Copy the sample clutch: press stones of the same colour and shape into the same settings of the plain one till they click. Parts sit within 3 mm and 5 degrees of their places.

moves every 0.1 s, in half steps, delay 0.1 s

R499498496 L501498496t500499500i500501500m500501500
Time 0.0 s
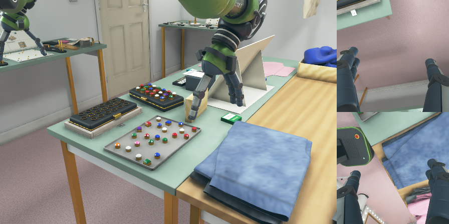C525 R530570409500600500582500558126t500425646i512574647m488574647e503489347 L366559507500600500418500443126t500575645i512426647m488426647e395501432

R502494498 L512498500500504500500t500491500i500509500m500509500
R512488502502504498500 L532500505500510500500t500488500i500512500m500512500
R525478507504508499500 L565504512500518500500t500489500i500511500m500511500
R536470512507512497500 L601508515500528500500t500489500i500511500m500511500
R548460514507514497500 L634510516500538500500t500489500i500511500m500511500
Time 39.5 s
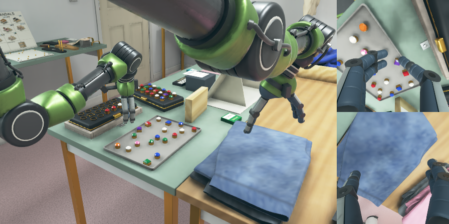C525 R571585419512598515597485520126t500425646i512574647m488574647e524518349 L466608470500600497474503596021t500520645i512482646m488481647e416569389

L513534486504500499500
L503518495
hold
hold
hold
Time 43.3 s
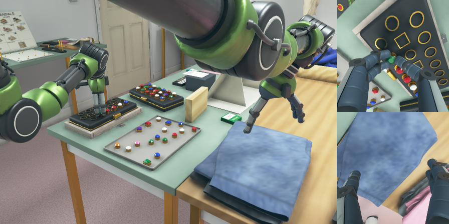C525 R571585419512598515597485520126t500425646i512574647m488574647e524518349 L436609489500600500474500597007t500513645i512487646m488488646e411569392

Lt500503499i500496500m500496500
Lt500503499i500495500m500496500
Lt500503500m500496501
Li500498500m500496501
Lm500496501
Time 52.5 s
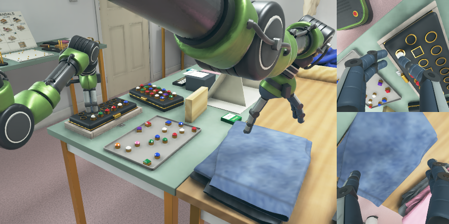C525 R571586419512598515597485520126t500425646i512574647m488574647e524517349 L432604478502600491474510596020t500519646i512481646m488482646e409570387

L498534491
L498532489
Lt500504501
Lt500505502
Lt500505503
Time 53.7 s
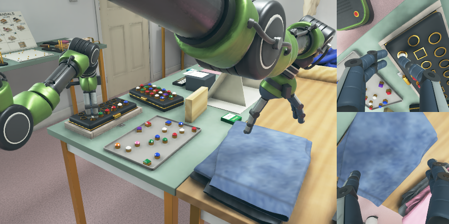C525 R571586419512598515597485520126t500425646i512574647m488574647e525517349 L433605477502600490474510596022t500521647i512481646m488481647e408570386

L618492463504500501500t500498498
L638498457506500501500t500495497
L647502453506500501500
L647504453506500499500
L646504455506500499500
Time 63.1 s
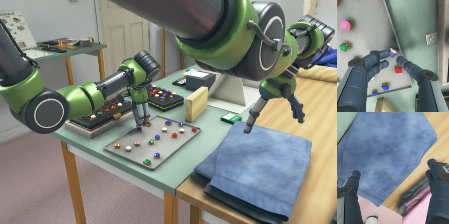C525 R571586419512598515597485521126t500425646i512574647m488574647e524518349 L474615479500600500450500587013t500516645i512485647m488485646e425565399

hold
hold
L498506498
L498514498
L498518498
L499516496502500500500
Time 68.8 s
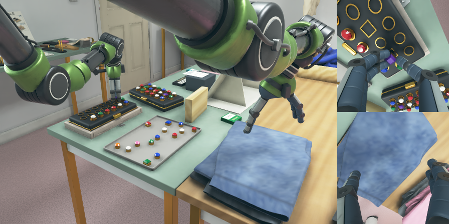C525 R571586419512598515597485521126t500425646i512574647m488574647e524518349 L446607519500600500484500599011t500514645i512486646m488486646e420558420

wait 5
L501498496
hold
hold
hold
L498508498500502500500
L498516498
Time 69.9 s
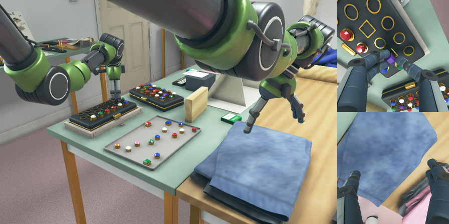C525 R571586419512598515597485521126t500425646i512574647m488574647e524518349 L447607519500600500484500599011t500514645i512486646m488486646e420558420

L498518498
L499514496500502500500t500492497i500508497m500507498
Lt500497499i500503499m500502499
Lt500501500i500499500m500499500
L498502498t500502500i500497500m500498500
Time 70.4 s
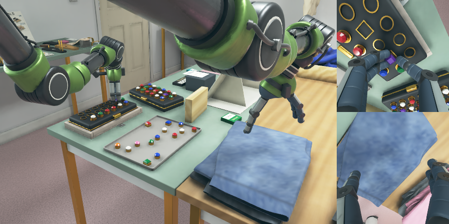C525 R571586419512598515597485520126t500425646i512574647m488574647e524518349 L447609519500600500486500599011t500515645i512486646m488486646e420558420

L498498498t500502499i500496500m500496500
L498476498t500502500i500496501
L499454494
L503452476490500498500i500498500m500498500
L505470456478500495500t500501500i500498500
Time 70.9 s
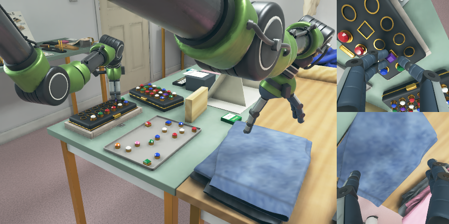C525 R571586419512598515597485521126t500425646i512574647m488574647e524518349 L447605519500600500486500599018t500518645i512482646m488483646e420558420

L504498460478500495500t500501500i500499500m500499500
L501518476t500501500
L498530489m500499501
L498534491t500501500
L498530491t500502501
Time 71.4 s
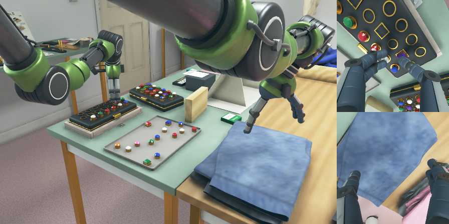C525 R571586419512598515597485520126t500425646i512574647m488574647e524518349 L447606513502600490486510599019t500518644i512481646m488481646e420558420

L498528489498500502500t500504502
Lt500505503
hold
Lt500506504
Lt500507504
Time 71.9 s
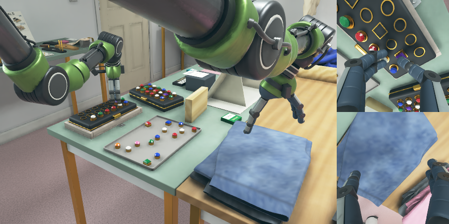C525 R571586418512598515597485521126t500425646i512574647m488574647e524517349 L447606514501600492486508599018t500517643i512481646m488481647e420558420

L498512489t500508504
L499492494t500509504
L515480487t500505503m500501500
L540482476
L575486456500500500500
L601492437504498501500t500498499
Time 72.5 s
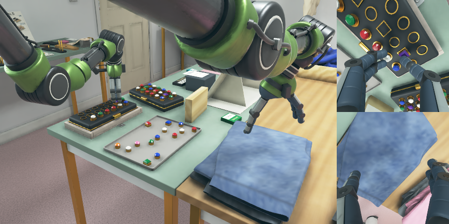C525 R571586419512598515597485520126t500425646i512574647m488574647e525517349 L449604512501599490486510598024t500522647i512481646m488481647e421558420

L616496426506498501500
L624498426506498499500t500498499
L624502426506498499500
L624504426t500499499
L624504424504498501500
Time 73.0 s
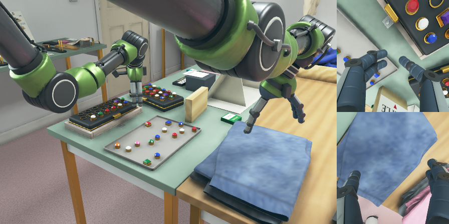C525 R571586419512598515597485520126t500425646i512574647m488574647e524518349 L472604499501600493485507599022t500521646i512481646m488482647e428560413

L624502424506498501500
L624508424
L624516424506498501500
L612528432506498499500
L594540442
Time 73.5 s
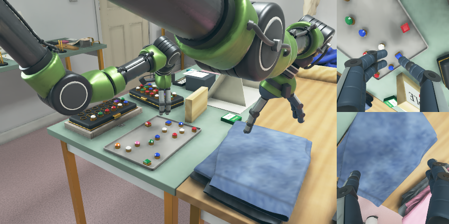C525 R571586419512598515597485520126t500425646i512574647m488574647e524518349 L498606484500600497483503599021t500520645i512481646m488482647e439558408

L566546459504500499500
L538544473
L517532487502500500500
hold
hold
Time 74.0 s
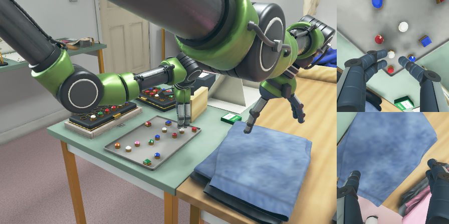C525 R571586419512598515597485521126t500425646i512574647m488574647e524518349 L512615475500600500483500599021t500520645i512481646m488482647e446556406

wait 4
L498498500
hold
hold
L498514498
L496528497t500497500i500504500m500504500
L496532497t500496500m500505500
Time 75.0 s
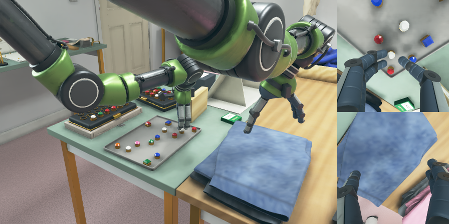C525 R571586419512598515597485520126t500425646i512574647m488574647e524518349 L512616475500600500483500598021t500520645i512481646m488482647e446555406

L498524498t500496500i500505500m500505500
Lt500496500i500505500m500505500
Lt500496500i500505500m500505500
L498500498t500498500i500505500m500505500
L498496498t500499500i500501500m500501500
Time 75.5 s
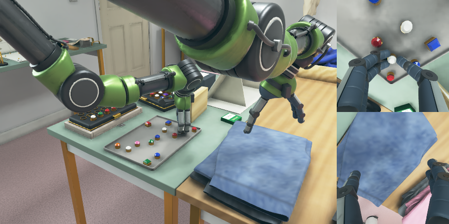C525 R571586419512598515597485520126t500425646i512574647m488574647e524518349 L512620475500600500483500598010t500515645i512487647m488487647e446555406

L498480498t500495498i500503498m500504498
L494458501t500489496i500507497m500507497
L478434510502498500500t500487494i500509496m500510496
L452422523500496500500i500509496m500509496
L418428538500494500500t500488495i500510496m500510496
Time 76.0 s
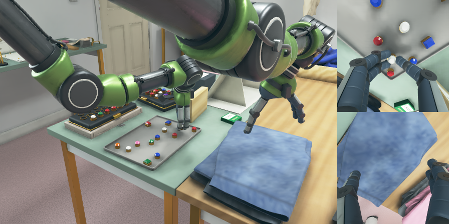C525 R571586419512598515597485521126t500425646i512574647m488574647e524518349 L510614476500600500482500598007t500513645i512488646m488489647e444557406

L391444553500492500500t500489496
L373464561500492500500
L368478566500492500500
L365488568500492500500
L363494567500490500500
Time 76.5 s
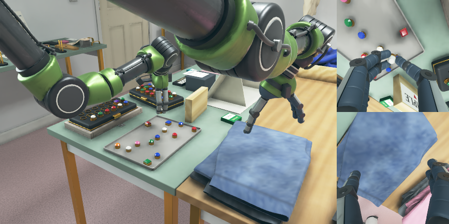C525 R571586419512598515597485521126t500425646i512574647m488574647e524518349 L487604488500600500477500597007t500513645i512488646m488489647e432561408

L363496567502490500500
L364498565502490500500
L366498566502492500500
L368498564500492502500
L379500559500492502500
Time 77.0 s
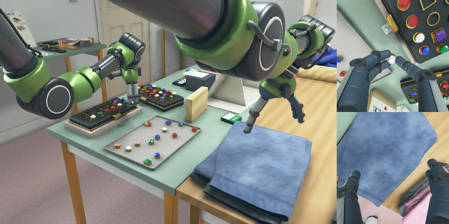C525 R571586419512598515597485520126t500425646i512574647m488574647e524518349 L462604501501600500471500596007t500513645i512488646m488489647e424562410

L396502550500492502500
L427508536502494500500
L453514521502494500500
L478514510
hold
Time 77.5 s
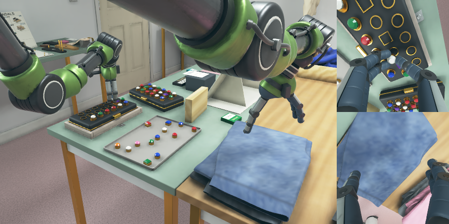C525 R571586419512598515597485521126t500425646i512574647m488574647e524518349 L442605511500600500466500594007t500513645i512488646m488489647e419561414

hold
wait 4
L501496496
hold
hold
hold
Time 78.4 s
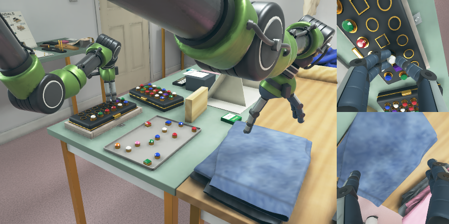C525 R571586419512598515597485521126t500425646i512574647m488574647e524518349 L442607512500600500466500594007t500513645i512488646m488489647e418561414

L499506496
L499514494
L499518494
L499514496t500492497i500508497m500508497
Lt500497499i500503499m500503499
Lt500501500i500499500m500499500
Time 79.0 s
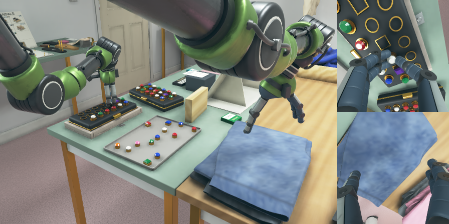C525 R571586419512598515597485520126t500425646i512574647m488574647e524518349 L441609511500600500466500594007t500513645i512488646m488489646e418562413

Lt500502500i500498500m500497500
Lt500503499i500496500m500496500
Lt500503499i500495500m500494500
Lt500504500i500494501m500492501
Li500494501m500491501
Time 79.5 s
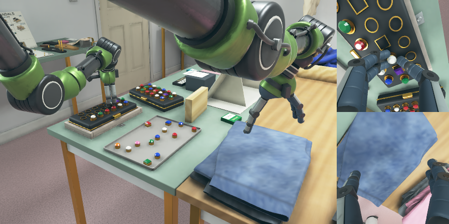C525 R571586419512598515597485521126t500425646i512574647m488574647e524518349 L441609511500600500466500594013t500517645i512486646m488487645e418562413

Li500497501m500493502
Lm500499501
L499492496m500501500
L499472496i500497501
L501452494498500500500
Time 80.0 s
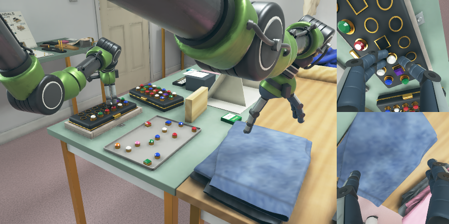C525 R571586419512598515597485520126t500425646i512574647m488574647e524518349 L441609511500600500466500594021t500519645i512482646m488480647e418562413

L506454479489500496500i500499500m500501500
L511472466479500492500
L511500468481500492500i500501500
L506518481
L500530488
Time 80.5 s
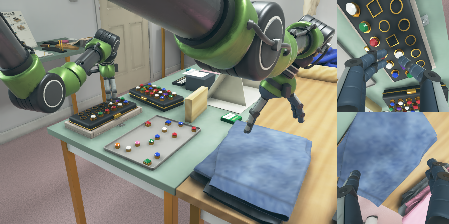C525 R571586419512598515597485520126t500425646i512574647m488574647e524518349 L443604507503600492466508594021t500519645i512481647m488481647e418561415

L498534491498500500500
L498530489t500501501
L498528489
Lt500503503
Lt500504503
